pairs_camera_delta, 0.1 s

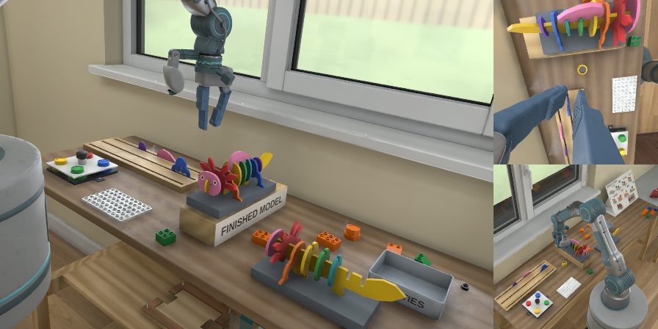R -108 -104 1016, -10 93 35, -87 10 -49, 16. Base. Camera 481, 10 -93 -35

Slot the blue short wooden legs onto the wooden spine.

position x=-35 y=+4 z=+46 rotation rx=+1.1 ry=-7.0 rz=-2.4 | base forward=+0 left=+0 turn_left=+0.0
